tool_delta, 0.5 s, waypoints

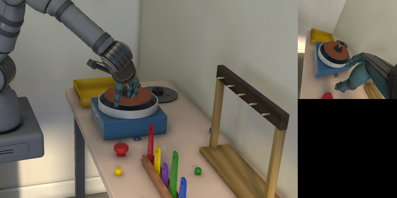R -45 573 1315, -16 97 19, 53 -8 84, 59, tips 12 4 105, 17 75 105, 3 75 105. Base. Camera 742, 2 40 92, 100 -5 0

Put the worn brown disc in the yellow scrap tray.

R575643532483529566501t500500500i500500500m500500500 B500500500
